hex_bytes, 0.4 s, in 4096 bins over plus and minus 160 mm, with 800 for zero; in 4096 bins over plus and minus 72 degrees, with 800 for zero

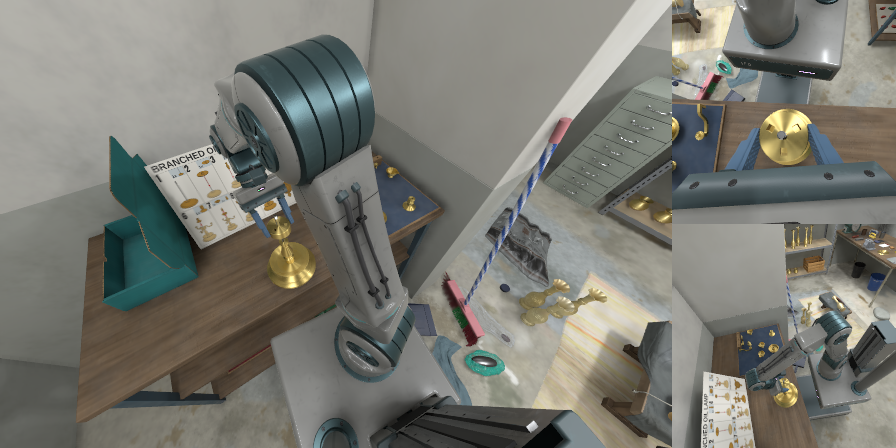R -149 457 353, 32 87 -38, -77 1 -64, 59. Base. Head -25 52. Camera 679, 0 79 62, 100 0 0

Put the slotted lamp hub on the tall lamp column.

6F47FE9E98008008008D9800800800800800
